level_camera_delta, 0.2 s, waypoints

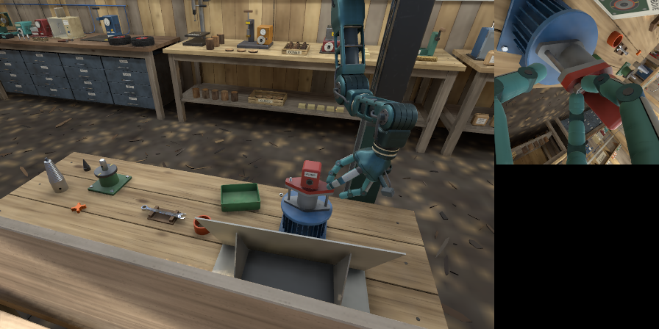R 241 487 613, -68 72 15, -70 -69 16, 33, tips 0 -46 152, 13 7 153, -12 7 153. Base. Camera 692, -1 56 83, 100 1 0

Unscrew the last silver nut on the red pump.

R500501504501461500485t500500500i493496496m504498497 B500500500
